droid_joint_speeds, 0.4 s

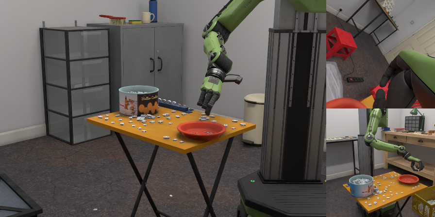R joints -14 42 92 -31 32, 457 -469 90, 24 -32 -92, 95 -12 28, 0, tips 18 36 107, 19 58 108, 7 44 74, -10 40 66. Torso joints 658. Base. Camera 1784 -603 444, -97 0 -24, -1 100 1

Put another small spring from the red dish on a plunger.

[0.18, -0.06, -0.01, -0.81, 0.83, 1.00, 0.000, 0.000, 0.000, 0.000, 0.000, 0.000, 0.000, 0.000, 0.000, 0.000, 0.000, 0.000, 0.000, 0.000, 0.000, 0.000]
